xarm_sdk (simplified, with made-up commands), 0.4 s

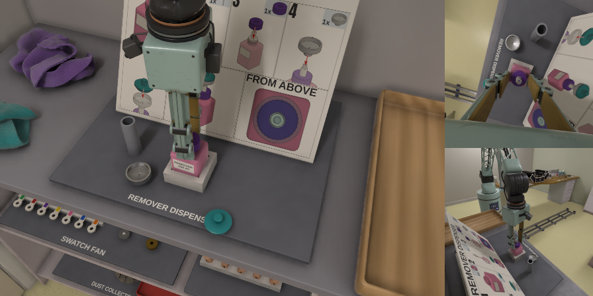R 932 -213 131, 0 -1 -100, 20 -98 1, 58. Camera 719 225 668, 20 -61 -76, -95 -32 1
arm.set_servo_cartesian([932.1, -213.2, 131.1, 179.6, -0.1, 11.4])
arm.set_gripper_position(279)

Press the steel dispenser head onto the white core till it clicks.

arm.set_servo_cartesian([932.4, -213.2, 134.1, 179.7, -0.1, 10.6])
